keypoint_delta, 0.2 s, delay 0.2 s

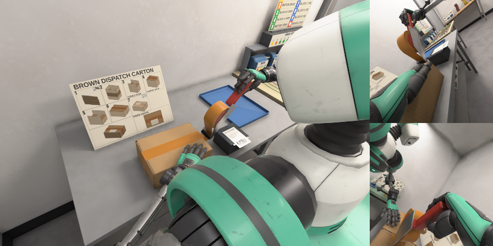R 253 405 667, -68 61 -40, -54 -79 -30, 16, tips 10 31 123, 24 59 125, 7 64 126, -10 43 56, -22 42 51. L 78 633 430, 12 95 31, -40 33 -86, 29, tips 56 -104 74, 27 -143 97, 5 -154 102, -17 -144 98, -40 -123 85. Base. Camera 692, 5 66 75, 100 -7 0

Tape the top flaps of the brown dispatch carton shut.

R509511507474460483494481494t510531487i496484493m498483491r500499500l500500500 L500506502503497502491510477t500500500i500506506m502508509r500503502l500500501 B500500500
